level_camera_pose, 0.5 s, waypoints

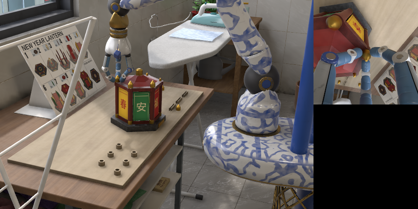R -121 490 1511, -2 100 7, -88 -6 46, 18, tips 0 -16 145, 16 9 146, -15 8 146. Base. Camera 671, 1 36 93, 100 -3 0
R470622628498600507412494546018t500500500i500500500m500500500 B500500500

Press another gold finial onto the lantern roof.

R473609630497600507411494544030t500493502i504503501m495503501
